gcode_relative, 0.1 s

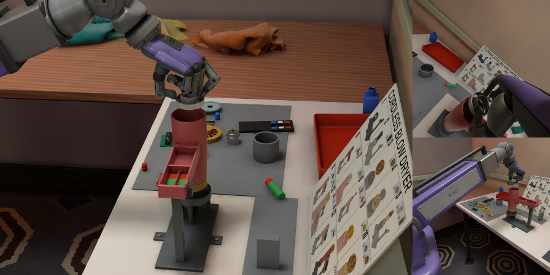R 661 154 254, 3 0 -100, 98 17 3, 17, tips 17 22 105, 17 75 105, 7 33 70, -8 29 63, -17 31 56. Base. Camera 1076 -865 795, -31 82 -49, 94 33 -4

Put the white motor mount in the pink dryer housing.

G91 G1 X-0.1 Y-0.4 Z-1.5 A0.0 B0.0 C0.0 S1.6
